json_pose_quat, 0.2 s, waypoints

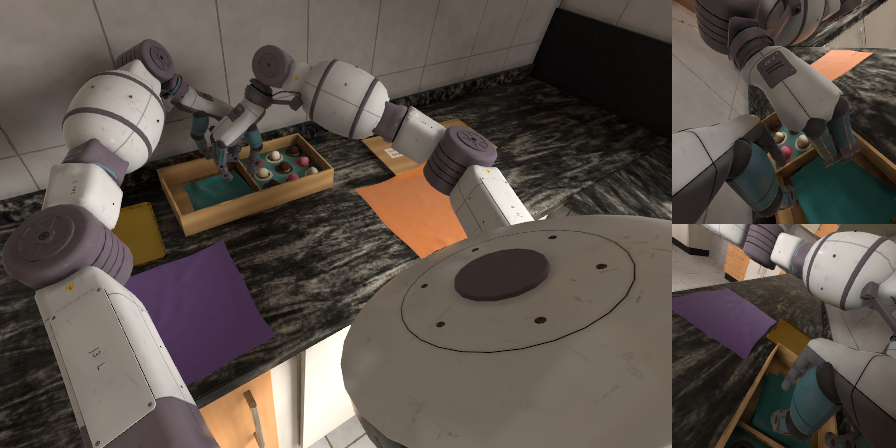R 853 1 101, 0 0 -100, -8 100 0, 21, tips 21 29 153, 22 87 155, 8 54 93. L 948 20 107, 1 0 -100, -7 100 0, 21, tips 21 -30 153, 22 -87 155, 9 -54 93. Base. Camera 102 182 662, 61 -38 -70, -47 -88 7
{"right": {"position": [0.853, 0.001, 0.101], "rotation": [0.002, 0.040, -0.999, -0.001], "gripper": 0.021, "thumb": [0.021, 0.029, 0.153], "index": [0.022, 0.087, 0.155], "middle": [0.008, 0.054, 0.093]}, "left": {"position": [0.948, 0.020, 0.107], "rotation": [0.007, -0.036, 0.999, 0.002], "gripper": 0.021, "thumb": [0.021, -0.030, 0.153], "index": [0.022, -0.087, 0.155], "middle": [0.009, -0.054, 0.093]}, "base": [0.000, 0.000, 0.000]}

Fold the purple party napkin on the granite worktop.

{"right": {"position": [0.846, -0.008, 0.119], "rotation": [0.003, 0.039, -0.999, -0.001], "gripper": 0.022, "thumb": [0.021, 0.028, 0.153]}, "left": {"position": [0.940, 0.039, 0.124], "rotation": [0.006, -0.037, 0.999, 0.001], "thumb": [0.021, -0.029, 0.153]}}
